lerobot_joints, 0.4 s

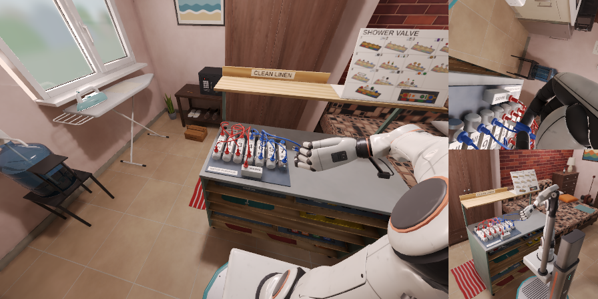R joints 32 1 113 19 106 129, 537 -40 1086, 74 38 -55, -58 79 -22, 0, tips 24 52 153, 26 80 156, 9 64 89, -14 61 79, -32 59 72. Torso joints 470. Base. Head 14 43. Camera 21 175 1541, 71 17 -69, 23 -97 0
{"j1.pos": 32.1, "j2.pos": 1.5, "j3.pos": 112.8, "j4.pos": 18.9, "j5.pos": 105.6, "j6.pos": 129.4, "grip.pos": 0, "thumb_x.pos": 24.1, "thumb_y.pos": 52.0, "thumb_z.pos": 153.2, "index_x.pos": 25.9, "index_y.pos": 80.0, "index_z.pos": 155.7, "middle_x.pos": 9.1, "middle_y.pos": 63.9, "middle_z.pos": 89.2, "ring_x.pos": -14.2, "ring_y.pos": 61.5, "ring_z.pos": 79.3, "little_x.pos": -31.5, "little_y.pos": 59.2, "little_z.pos": 72.2, "t1.pos": 469.7, "forward.pos": 0.0, "left.pos": 0.0, "turn_left.pos": 0.0, "pan.pos": 13.5, "tilt.pos": 43.4}

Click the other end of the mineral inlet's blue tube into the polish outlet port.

{"j1.pos": 28.1, "j2.pos": 15.6, "j3.pos": 92.0, "j4.pos": 19.4, "j5.pos": 109.6, "j6.pos": 136.8, "grip.pos": 0, "thumb_x.pos": 28.2, "thumb_y.pos": 75.5, "thumb_z.pos": 140.7, "index_x.pos": 30.9, "index_y.pos": 56.9, "index_z.pos": 141.7, "middle_x.pos": 9.1, "middle_y.pos": 63.7, "middle_z.pos": 89.3, "ring_x.pos": -14.4, "ring_y.pos": 61.8, "ring_z.pos": 78.9, "little_x.pos": -31.1, "little_y.pos": 59.1, "little_z.pos": 72.2, "t1.pos": 469.6, "forward.pos": 0.0, "left.pos": -0.1, "turn_left.pos": 0.0, "pan.pos": 13.5, "tilt.pos": 43.4}
